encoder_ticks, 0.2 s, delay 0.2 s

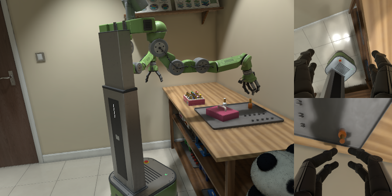R joints 31 38 38 22 34 -94 -78, 664 -522 125, 33 -9 -94, 25 97 0, 23, tips 18 -20 147, 18 19 146, -18 19 146, -18 -19 146. L joints 20 -18 90 40 121 147 -131, 474 341 147, 0 0 -100, 62 -79 0, 126, tips 18 74 147, 18 -74 147, -18 -74 147, -18 74 147. Torso joints 658. Base. Camera -867 -1296 581, 58 77 -27, 78 -62 -8
2403,2482,2479,2301,2434,975,1157,23,18,-20,147,18,19,146,-18,19,146,-18,-19,146,2279,1848,3070,2504,3424,3718,556,126,18,74,147,18,-74,147,-18,-74,147,-18,74,147,658,0,0,2048

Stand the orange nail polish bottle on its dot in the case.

2402,2485,2443,2301,2418,1017,1137,23,18,-19,147,18,19,146,-18,19,146,-18,-18,146,2279,1849,3069,2504,3424,3718,556,126,18,74,147,18,-74,147,-18,-74,147,-18,74,147,658,0,0,2048
